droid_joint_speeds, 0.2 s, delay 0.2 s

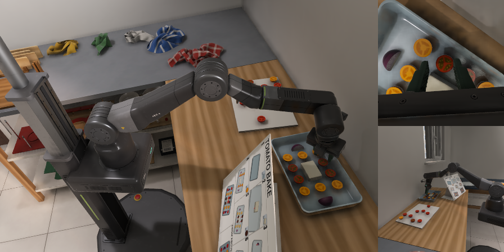R joints -1 73 27 13 71 -56, 839 -1 60, 16 21 -97, 80 -59 0, 40. Torso joints 531. Base. Camera 540 -705 938, -17 69 -71, 99 11 -13

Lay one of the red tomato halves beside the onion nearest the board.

[-0.30, -0.35, 0.61, -0.15, -0.09, -0.31, 0.60, 0.000, 0.000, 0.000, 0.00]
